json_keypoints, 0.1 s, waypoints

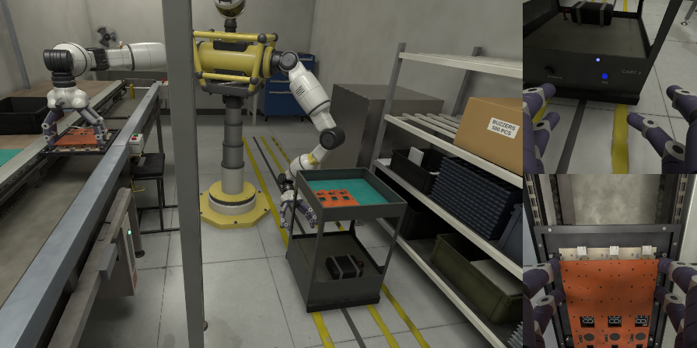R 863 -434 784, -1 1 -100, 44 -90 -1, 170, tips 29 -99 236, 29 97 236, -29 97 236, -29 -99 235. L 304 550 168, 73 42 -53, 52 -85 4, 201, tips 29 115 234, 29 -112 234, -29 -112 234, -29 46 235. Camera 1899 677 1287, -87 -21 -44, -26 96 5
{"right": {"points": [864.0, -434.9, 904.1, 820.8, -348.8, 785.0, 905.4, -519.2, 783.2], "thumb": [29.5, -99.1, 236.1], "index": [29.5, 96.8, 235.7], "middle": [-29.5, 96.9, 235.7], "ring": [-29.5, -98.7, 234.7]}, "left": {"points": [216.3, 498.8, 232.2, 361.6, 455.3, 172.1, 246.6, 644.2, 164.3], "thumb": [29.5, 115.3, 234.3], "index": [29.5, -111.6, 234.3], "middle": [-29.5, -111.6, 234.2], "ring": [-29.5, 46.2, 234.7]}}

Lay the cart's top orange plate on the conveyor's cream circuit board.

{"right": {"points": [863.4, -434.5, 897.1, 824.4, -355.6, 777.4, 902.3, -512.7, 776.9], "thumb": [29.5, -87.0, 237.9], "index": [29.5, 73.6, 238.5], "middle": [-29.5, 72.7, 238.5], "ring": [-29.5, -71.0, 237.7]}, "left": {"points": [216.7, 498.7, 232.8, 362.1, 455.6, 172.3, 246.0, 643.9, 164.1], "thumb": [29.5, 115.7, 233.7], "index": [29.5, -111.3, 234.1], "ring": [-29.5, 46.3, 234.2]}}
